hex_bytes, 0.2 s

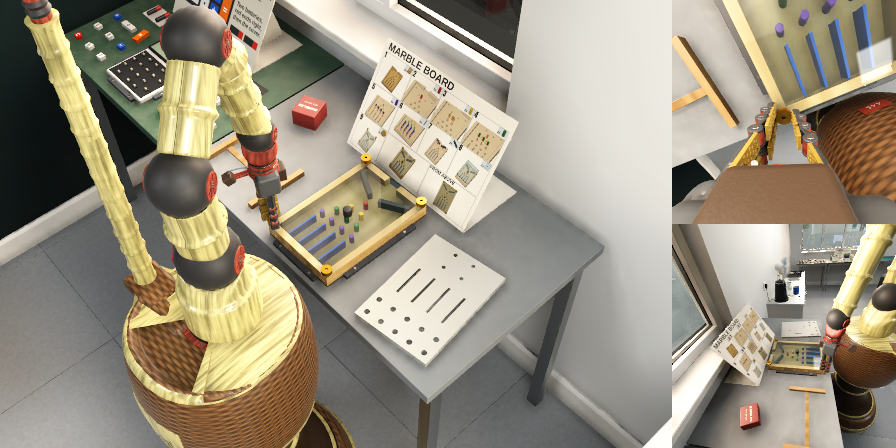R -225 1436 1215, 0 100 0, 33 0 -94, 23. Camera 1499, -4 77 64, 100 5 0

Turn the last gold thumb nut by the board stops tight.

8008008008017FAA67DF3
